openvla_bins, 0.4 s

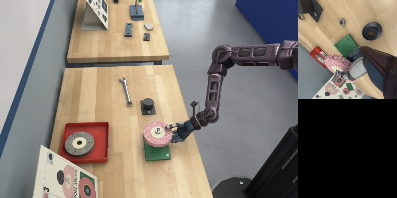R 75 139 1065, -94 7 -32, -19 69 70, 34, tips 12 16 104, 18 63 105, 3 63 105, -10 62 102, -23 65 92. Base. Camera 940, 5 -71 -71

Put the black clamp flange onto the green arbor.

134 127 129 128 133 123 107 128 128 128 128 128 128 128 128 128 128 129 128 128 128 128 128 128 128
